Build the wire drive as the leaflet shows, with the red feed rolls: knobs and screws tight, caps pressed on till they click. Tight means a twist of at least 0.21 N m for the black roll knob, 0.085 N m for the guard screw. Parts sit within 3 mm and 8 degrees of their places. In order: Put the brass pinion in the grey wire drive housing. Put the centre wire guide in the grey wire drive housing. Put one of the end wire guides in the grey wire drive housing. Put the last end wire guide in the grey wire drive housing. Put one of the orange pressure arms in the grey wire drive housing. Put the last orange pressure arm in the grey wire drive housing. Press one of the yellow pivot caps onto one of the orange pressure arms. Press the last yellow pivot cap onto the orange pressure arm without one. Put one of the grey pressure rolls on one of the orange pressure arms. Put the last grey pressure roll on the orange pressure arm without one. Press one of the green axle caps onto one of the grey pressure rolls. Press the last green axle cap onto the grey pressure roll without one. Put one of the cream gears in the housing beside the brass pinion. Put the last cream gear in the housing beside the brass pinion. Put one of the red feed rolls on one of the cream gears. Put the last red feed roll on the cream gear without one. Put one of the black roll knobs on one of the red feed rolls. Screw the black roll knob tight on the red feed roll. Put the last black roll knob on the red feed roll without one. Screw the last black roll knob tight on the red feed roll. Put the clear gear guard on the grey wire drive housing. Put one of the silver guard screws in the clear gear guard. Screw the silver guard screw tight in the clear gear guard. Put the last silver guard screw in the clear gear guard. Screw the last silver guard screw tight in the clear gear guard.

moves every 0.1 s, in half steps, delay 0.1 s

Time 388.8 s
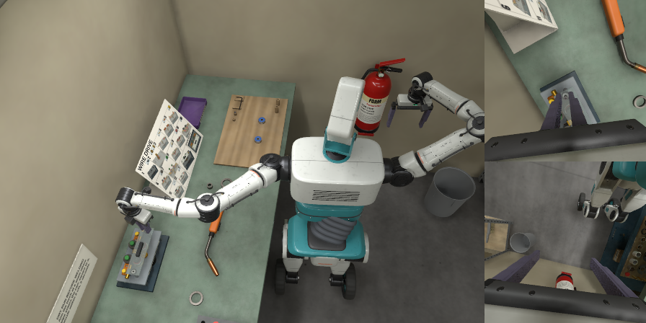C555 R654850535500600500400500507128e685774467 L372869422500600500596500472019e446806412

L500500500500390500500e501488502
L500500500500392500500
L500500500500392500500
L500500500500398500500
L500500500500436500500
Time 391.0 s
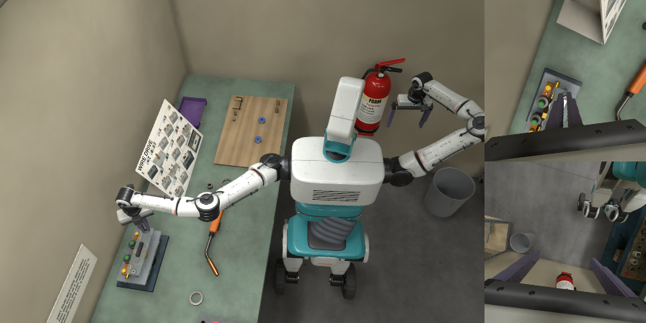C555 R654850535500600500400500507128e685774467 L372869421500600500599500517009e446806412

L500500500500608500500
L498500501500610500500
L498500501500610500500
L498500501501610502500
L498500501501610502500
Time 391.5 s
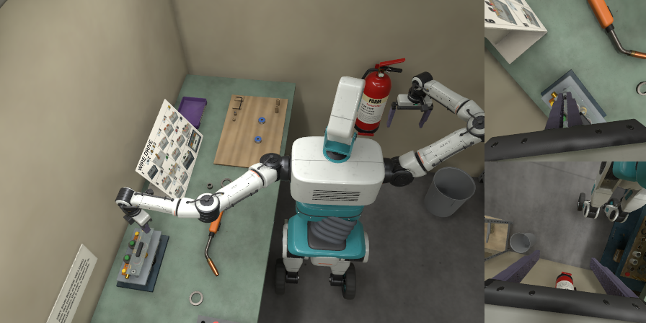C555 R654850535500600500400500507128e685774467 L372869421500600500563500422009e446808412

L498500501500610500500
L497500503500610500500
L497500503501610502500
L497500503501610502500e500496500
L497500503500610500500
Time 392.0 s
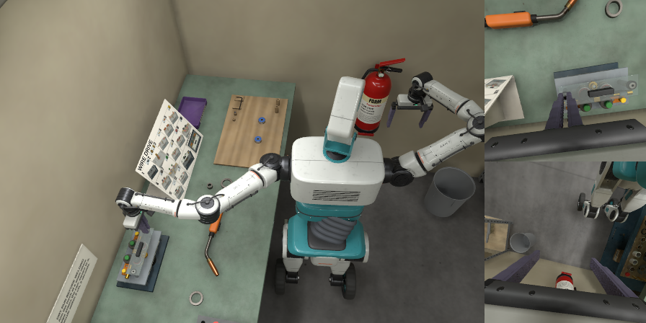C555 R654850535500600500400500507128e685774467 L372869421500600500463500407009e446809412

L497500503500610500500
L498500505503608501500
L498500505503610501500
L498500505502610499500
L500500504502610499500
